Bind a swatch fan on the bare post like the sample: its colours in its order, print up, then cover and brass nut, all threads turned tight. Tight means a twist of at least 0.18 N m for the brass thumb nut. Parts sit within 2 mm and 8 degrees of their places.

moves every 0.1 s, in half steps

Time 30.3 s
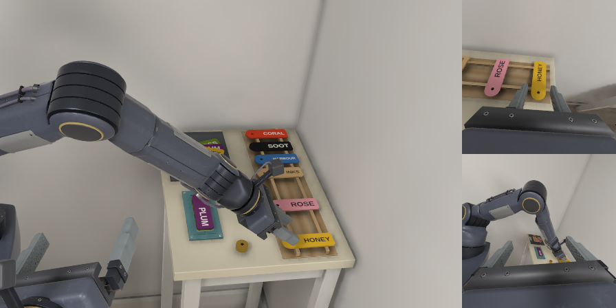C536 R469611370509507599592461494110e402560310 L551687451573567515520500402046e461593412

hold
hold
hold
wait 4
L505512504
L513522506
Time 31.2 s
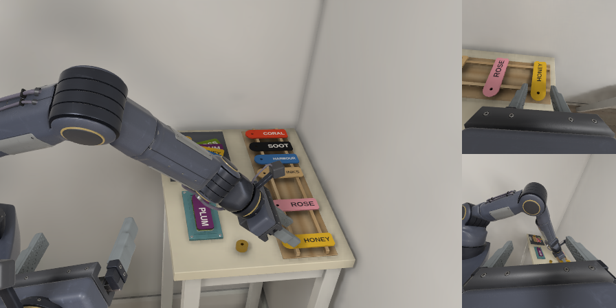C536 R469611370509507599592461494110e402560310 L552689452573567515520500402046e461594412

L511526505501502498500
L505522504
L501514502
L499506502
hold
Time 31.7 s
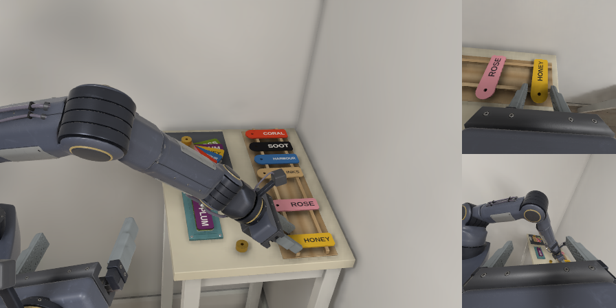C536 R469611370509507599592461494110e402560310 L554693452574566514519500402046e464600410

hold
L498498499
hold
hold
hold
L498498501500500500481
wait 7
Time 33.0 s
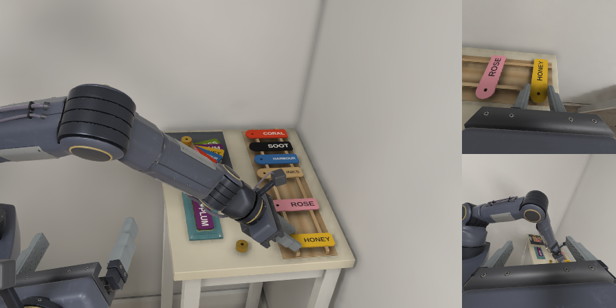C536 R469611370509507599592461494110e402560310 L554693452574566514519500402035e464600410

L493468502500508500500
L486438504500518500500
L474434511500528500500
L463448519500534500500
L461468520500536500500
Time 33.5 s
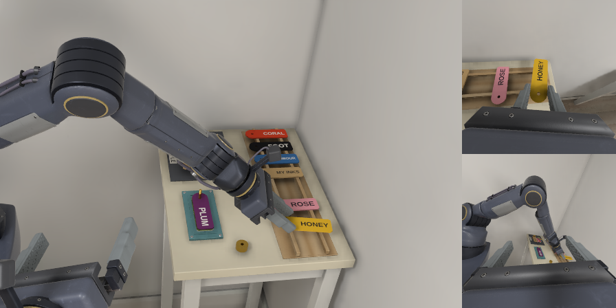C536 R469611370509507599592461494110e402560310 L549681454575566500500501400035e460587421

L459484520500536500500
L457494521500536500500
L457496521498536499500e503496547
L457498521498538499500e506500545
L457500519500538500500
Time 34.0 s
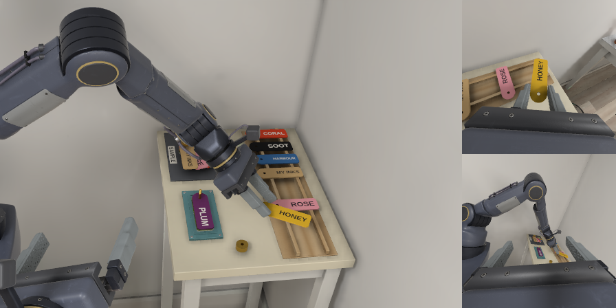C536 R469611370509507599592461494110e402560310 L538679460571566475466500406035e459583435

L455498520500536500500
L455498520499536502500
L454498522500536500500
L452500522500538500500
L452500522500538500500e510518536
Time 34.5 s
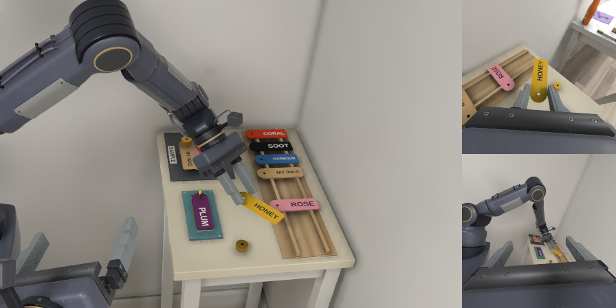C536 R469611370509507599592461494110e402560310 L527679465560566455440500420035e460584447

L452498522500538500500
L452498522500538500500
L452498522500536500500
L452500522500536500500
L452502522500536500500
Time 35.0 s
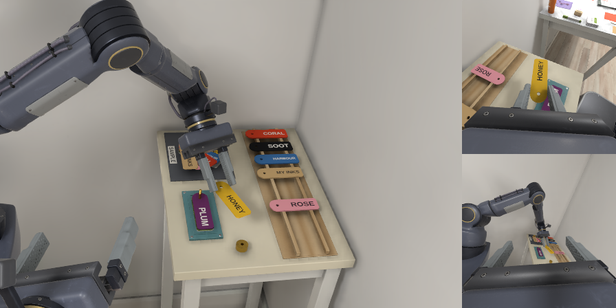C536 R469611370509507599592461494110e402560310 L513679472538566436414500449035e462589457

L454506522500536500500e513530529
L454512522500536500500e516534525
L464518517500532500500
L474522509500526500500
L486520504500514500500
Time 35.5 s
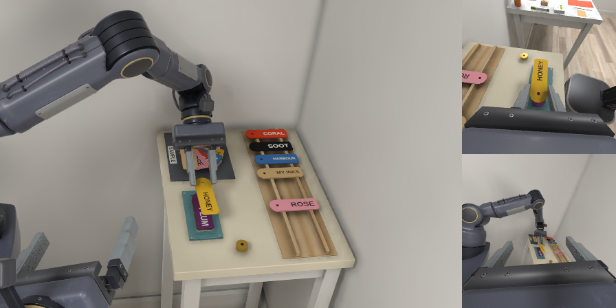C536 R470611370509507599592461494110e402560310 L503683477517566427403500478035e466597463

L496514501
L498510499500500500500
L499506498
hold
hold
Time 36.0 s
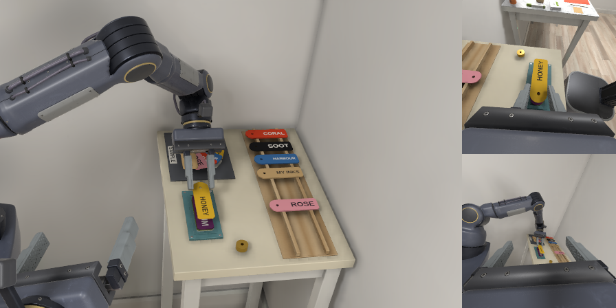C536 R469611370509507599592461494110e402560310 L503686477515566427402500479035e466599464

L500498500
hold
hold
L498500499
L498502499
L498504499
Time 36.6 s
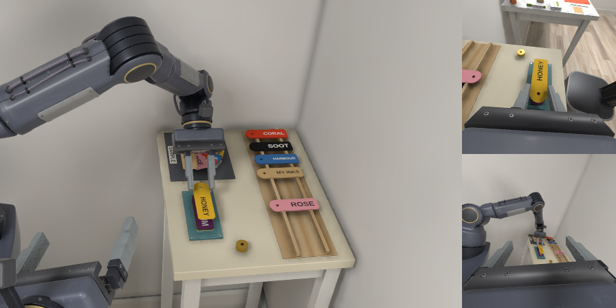C536 R469611370509507599592461494110e402560310 L503686477516566427402500479035e467599464

L498506499
L498508499
L498508499
L498508499
L498508499
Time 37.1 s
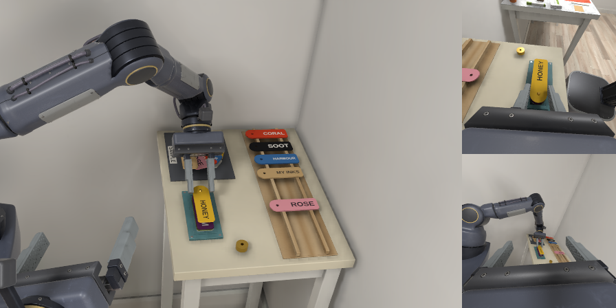C536 R470611370509507599592461494110e402560310 L503688477516566427402500479035e467600465

L498508499
L498508499
L498508499
L498508499
L498508499
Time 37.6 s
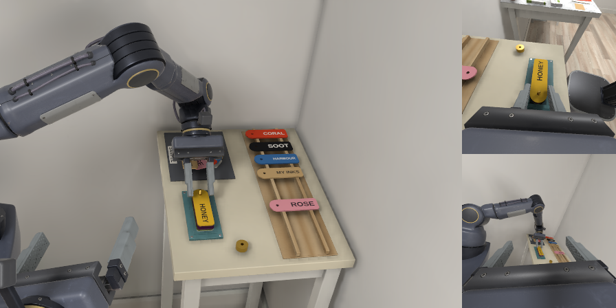C536 R470611370509507599592461494110e402560310 L503691477516566427402500479035e468602465

L498508499
hold
hold
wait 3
L499498498
hold
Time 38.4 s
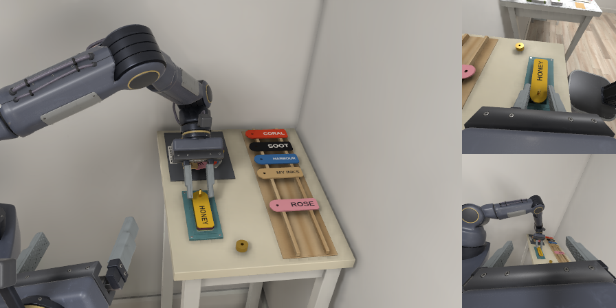C536 R469611370509507599592461494110e402560310 L503692477516566427402500479035e468603466

hold
hold
L498498499500500500510
L498498499500500500507
hold
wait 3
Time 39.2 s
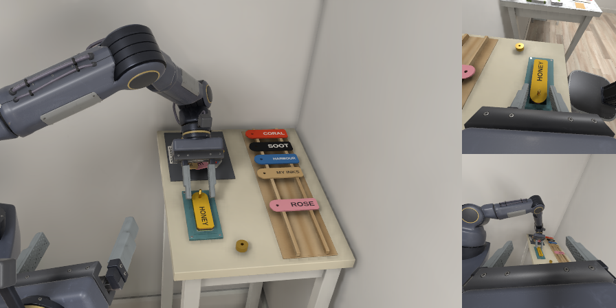C536 R470611370509507599592461494110e402560310 L503692477516566427402500479042e468603466

L500488500500494500500
L504468501500484500500
L510454509500474500500e485464487
L518452518500466500500
L526460526500462500500
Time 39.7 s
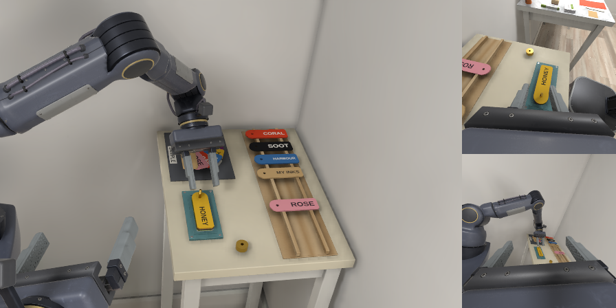C536 R469611370509507599592461494110e402560310 L506684479528566431407500462042e465596464

L528474533501462498500
L531486536501462498500
L533494536500462500500
L533498538498464499500e502502501
L531498538501464498500
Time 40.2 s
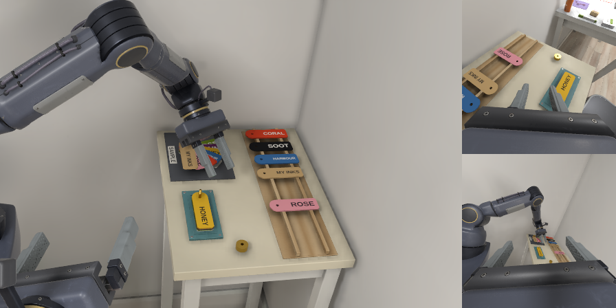C536 R469611370509507599592461494110e402560310 L514681488551566444426500433042e463592464

L532498540501462498500
L533498538500462500500
L533498538500462500500
L531498538501462498500
L528498539501462498500e506502487
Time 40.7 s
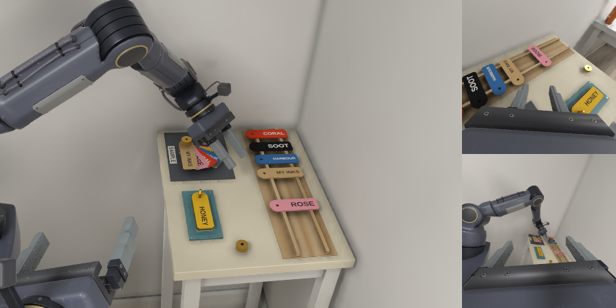C536 R470611370509507599592461494110e402560310 L524681499567566465454500411042e462592464

L530500542500462500500
L530504540500462500500
L528506539500464500500
L526510539500462500500
L526512539501462498500
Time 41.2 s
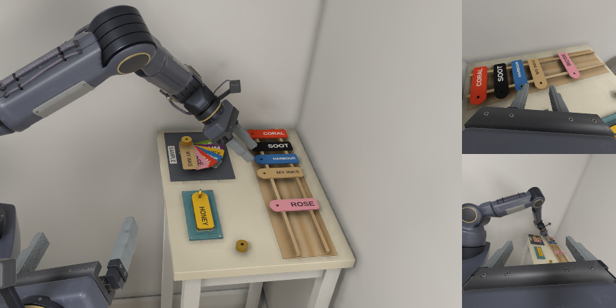C536 R469611370509507599592461494110e402560310 L532683510575566490487500401042e464593461

L525512536501464498500e515518483
L520512533500466500500e516520482
L517512528502472501500
L512510522502478499500
L507504512501486498500
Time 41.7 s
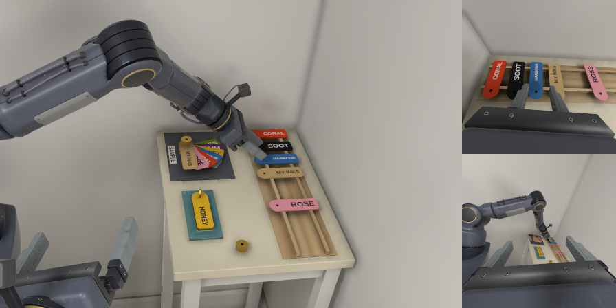C536 R470611370509507599592461494110e402560310 L538686518575565512516500401042e468598457

L501500504
hold
hold
L506512502
L512524503499498502500
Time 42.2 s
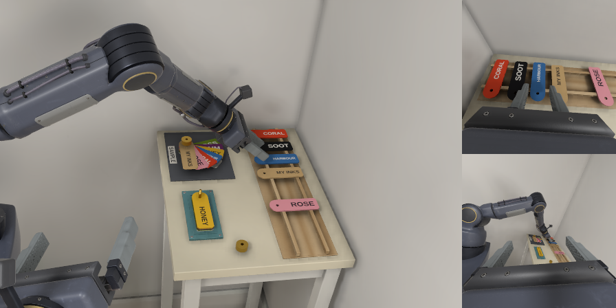C536 R469611370509507599592461494110e402560310 L539689519575565514519500402042e468599457

L510528503
L506522502
L502514501
L500504500
hold
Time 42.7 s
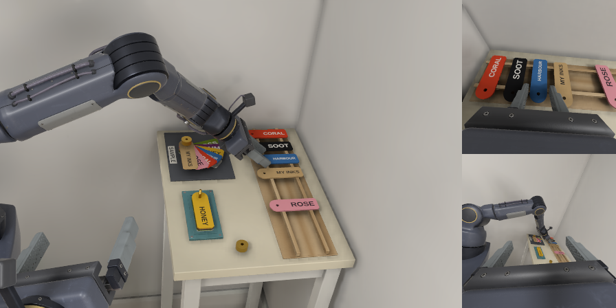C536 R469611370509507599592461494110e402560310 L541693520574566514519500402042e470603459

hold
hold
L498498499502500501485
hold
hold
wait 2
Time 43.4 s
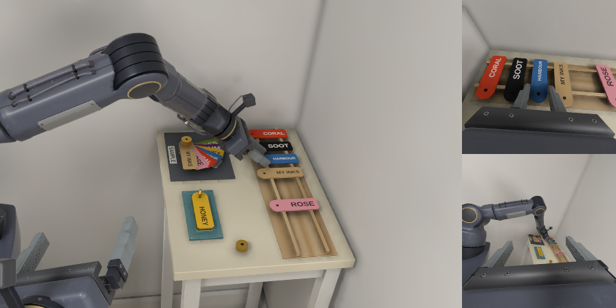C536 R469611370509507599592461494110e402560310 L541693520574566515519501402035e470603458

hold
hold
hold
L494466492500510500500e492482498
L488436484500520500500e481460501
L480432474498528499500e476454506
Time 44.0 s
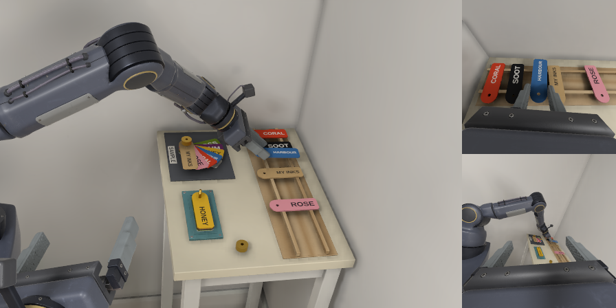C536 R470611370509507599592461494110e402560310 L540687518575566510512501401035e468598458

L474448468498532499500e477464508
L471468463501536498500e483476510
L470480460501538498500
L469490462500538500500
L467496462500538500500
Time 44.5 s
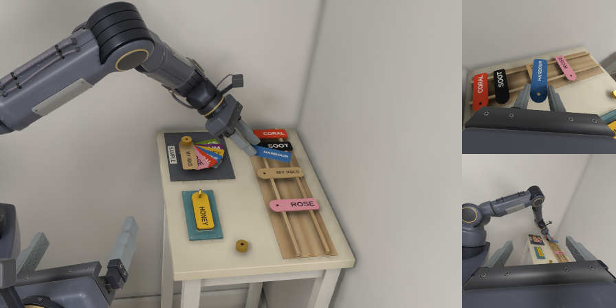C536 R469611370509507599592461494110e402560310 L532678507574565482476501403035e463592461

L468498460500536500500
L468498460500536500500
L467498462500538500500e500506508
L465498461500538500500
L467498462499536502500
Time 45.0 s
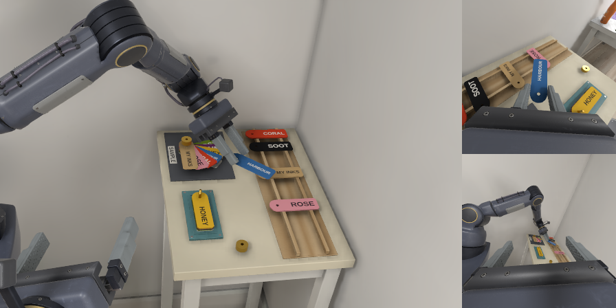C536 R470611370509507599592461494110e402560310 L523678497563565459445501417035e462592464

L467498462500538500500
L465500461500538500500
L463500462500536500500
L463498462500538500500e506508500
L464498465500538500500
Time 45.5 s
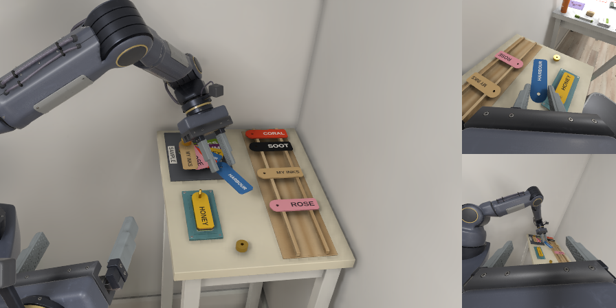C536 R469611370509507599592461494110e402560310 L514678488547566441421501438035e462592465

L464500465500538500500
L464502465500536500500
L464508465499536502500
L466512467499536502500
L474518476500532500500
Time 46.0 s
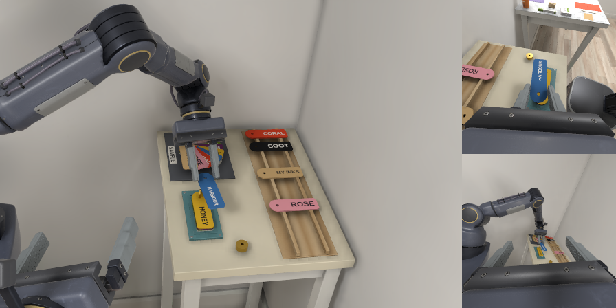C536 R470611370509507599592461494110e402560310 L505681478522566428404500471035e464594465

L480522484500528500500e517528499
L490520493500516500500e515524498
L495514496
L498508499
L498506499
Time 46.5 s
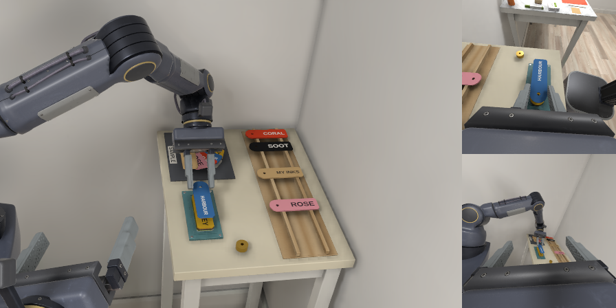C536 R469611370509507599592461494110e402560310 L503685477515566426402501481035e466599465

hold
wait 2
L500500500
hold
L498504499
L498506499
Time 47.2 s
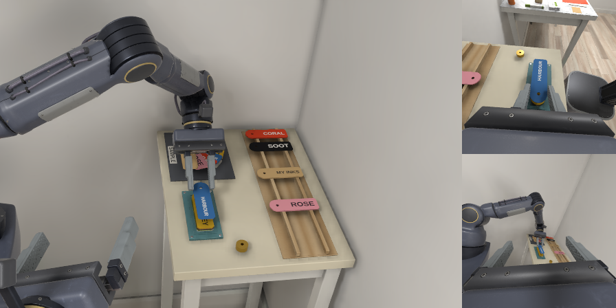C536 R470611370509507599592461494110e402560310 L503686477515566426402501481035e467599465

L498508499
L498508499
L498508499
L498508499
L498510499
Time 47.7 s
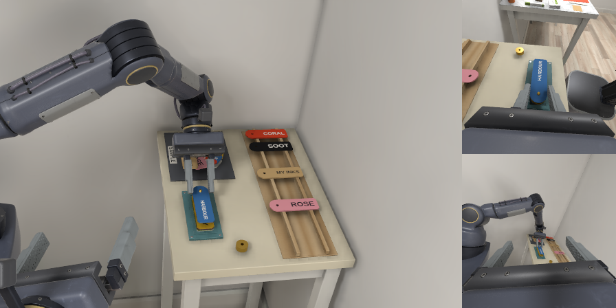C536 R470611370509507599592461494110e402560310 L503689477515566426402500481035e467601465

L499510498
L501508498
L500508500
L498506499
hold
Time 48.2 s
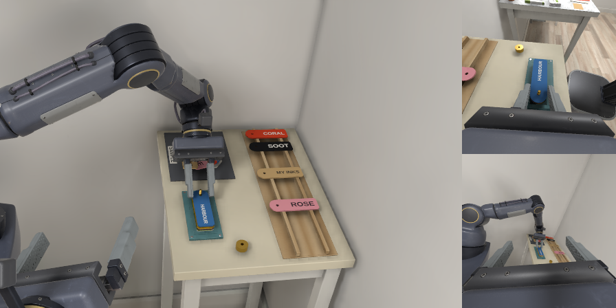C536 R470611370509507599592461494110e402560310 L503691477515566426402501481035e468603466

hold
hold
L498498499500502500511
hold
hold
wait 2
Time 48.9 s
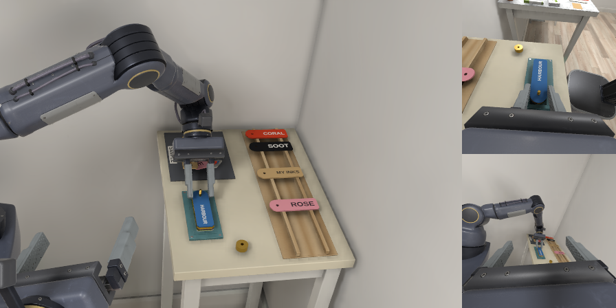C536 R470611370509507599592461494110e402560310 L503692477514566426402500482035e468603466

hold
hold
hold
L499488502500492500500
L503472505500482500500
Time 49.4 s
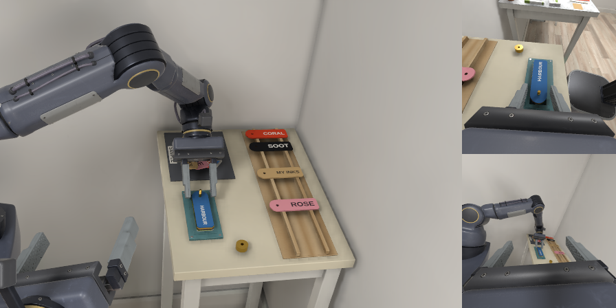C536 R470611370509507599592461494110e402560310 L503691477516566426402500480046e468602466

L509458513501472498500
L514454523499466498500e482466497
L521462537498462499500
L526474547500462500500
L526486553501462498500
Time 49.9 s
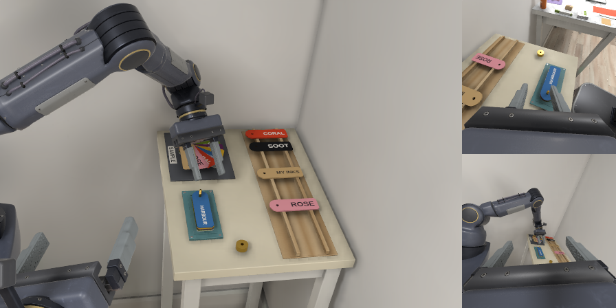C536 R469611370509507599592461494110e402560310 L508681485538565434413501450046e463594466

L526494555499462498500
L528498556498462499500
L528496554500462500500e500504506
L526496555501460498500e501504502
L524498555501462498500
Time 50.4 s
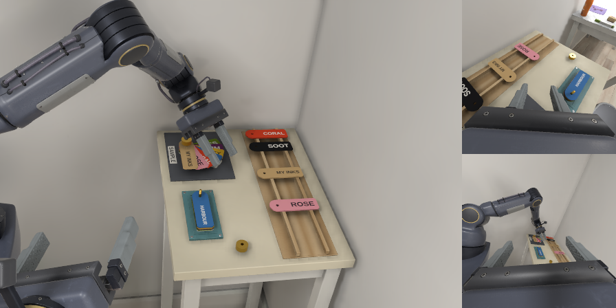C536 R470611370509507599592461494110e402560310 L516681500560564452437501423046e462594469

L523500557500462500500
L527498560500462500500
L525498557501462498500
L523498557501462498500
L523498558501460498500e508508494
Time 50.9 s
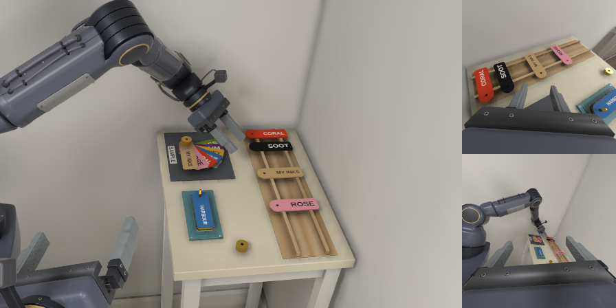C536 R470611370509507599592461494110e402560310 L523681516573564475467501405046e461595471

L523498558500460500500
L521502556500462500500
L521504556501462498500
L521506558501462498500
L520510555501462498500
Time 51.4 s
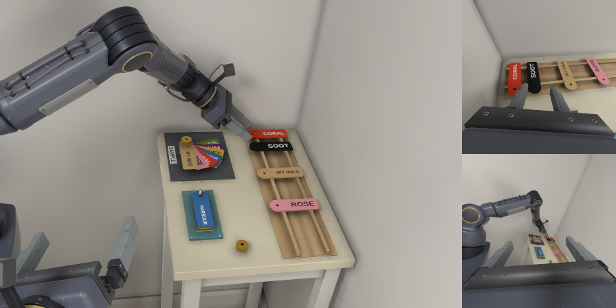C536 R469611370509507599592461494110e402560310 L530682531577563502503501400046e464598470

L518514555500462500500e517526492
L517514551500464500500e519530491
L514512539501470498500
L508510529501478498500
L503508518500486500500
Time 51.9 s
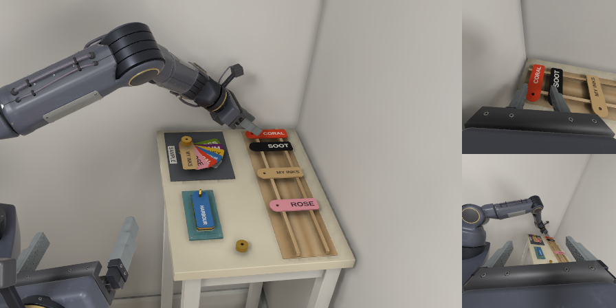C536 R470611370509507599592461494110e402560310 L535686544574563525532500405046e467604469

hold
hold
hold
L505510505
L510522509502498501500
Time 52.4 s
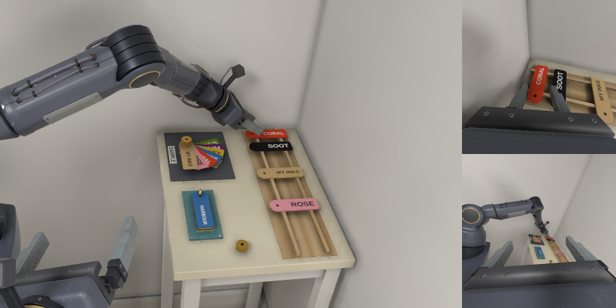C536 R469611370509507599592461494110e402560310 L535687545573563527534500406046e468606470

L508526509
L505520505
L501514502
hold
L498500499
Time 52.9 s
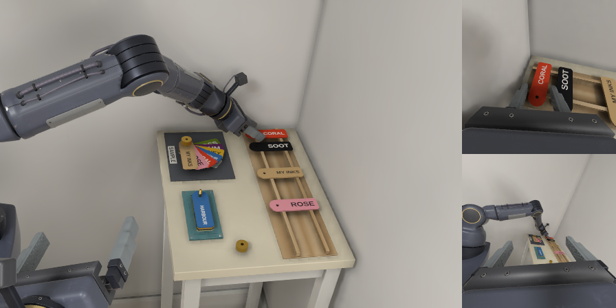C536 R469611370509507599592461494110e402560310 L537693547572563528535501406046e469610471

hold
hold
L498498499500500500481
hold
hold
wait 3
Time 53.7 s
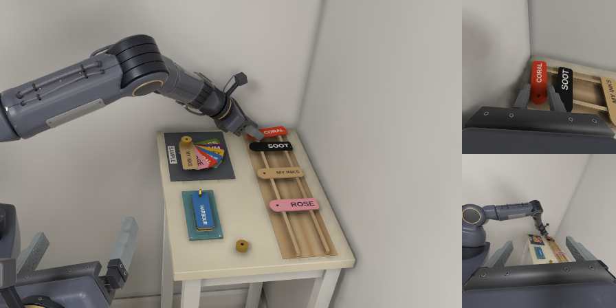C536 R470611370509507599592461494110e402560310 L537693547572563528535501406035e469610472

L498498499500500500491
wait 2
L494466490500510500500
L491436479500522500500e487462496
L486430463500530500500
L483448449500536500500
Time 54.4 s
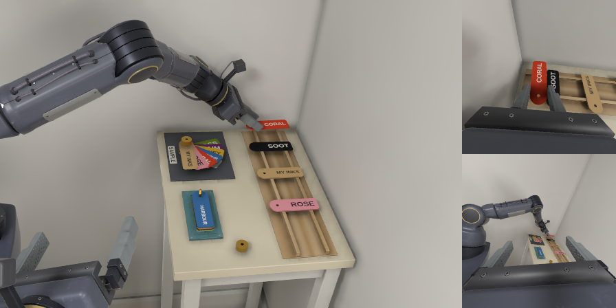C536 R469611370509507599592461494110e402560310 L535682541576563516519501402035e466603471

L479466444501538498500
L477482442498540499500
L477492442498538499500
L475496443500538500500e495494503
L475498443500538500500e498498501
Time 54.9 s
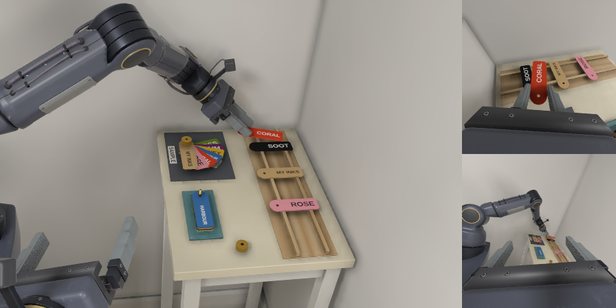C536 R469611370509507599592461494110e402560310 L529678526577563488484501401035e462597472

L475500443500538500500e497498503
L473498442500538500500e496498505
L473498442500538500500e499498504
L473498442500538500500e499500502
L471498442500538500500e502502501
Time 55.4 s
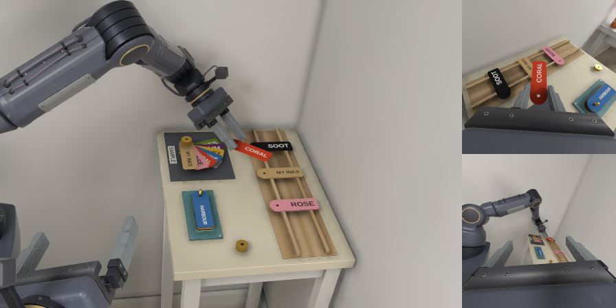C536 R469612370509507599592461494110e402560310 L522678510568563462450501413035e461596472

L471498442498540499500
L470498444500538500500
L470500444499538502500
L471498442499538502500
L470498444500538500500
